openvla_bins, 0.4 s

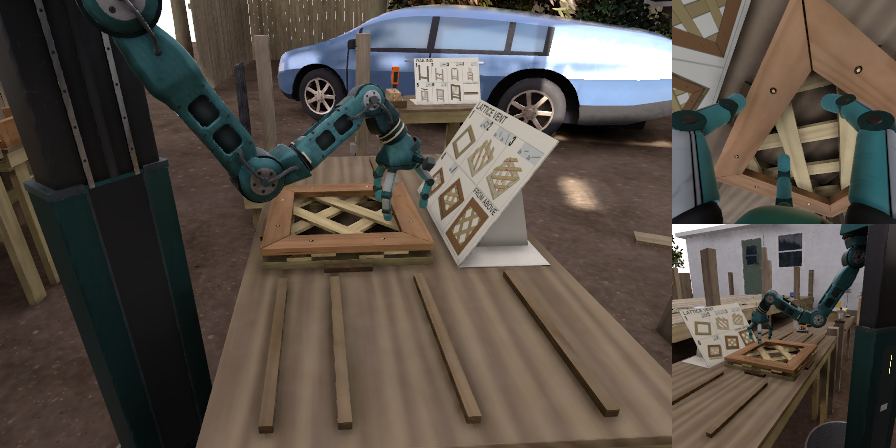R 139 -46 951, 4 89 46, -100 6 -3, 103, tips 0 -58 152, 50 29 153, -55 32 152. Base. Camera 1321, -1 -90 -45

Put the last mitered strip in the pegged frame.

100 105 103 128 128 128 174 128 128 128 128 128 128 128 128 128 128 128 128
